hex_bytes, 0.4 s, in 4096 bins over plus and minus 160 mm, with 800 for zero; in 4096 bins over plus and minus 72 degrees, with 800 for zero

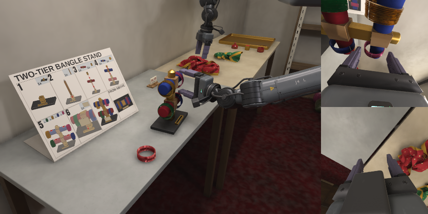R 229 376 1332, -13 99 1, -31 -5 95, 70. L 92 360 889, -70 0 71, 1 -100 0, 75. Base. Camera 532, 0 47 88, 100 -1 0

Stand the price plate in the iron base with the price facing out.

80080080080080080041053E80B88D8B78148F2338800800800
